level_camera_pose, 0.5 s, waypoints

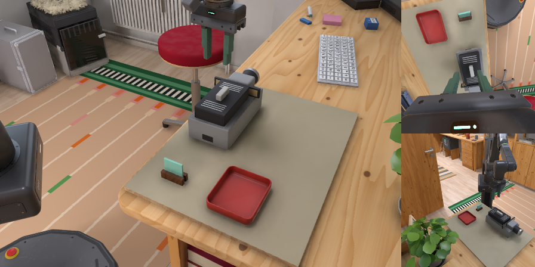R 32 385 749, 0 100 -1, -82 0 57, 42. Base. Camera 642, -1 63 77, 100 2 0
R508596437500600499418500557042 B500500500

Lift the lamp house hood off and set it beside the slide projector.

R513610450500600500413500550042
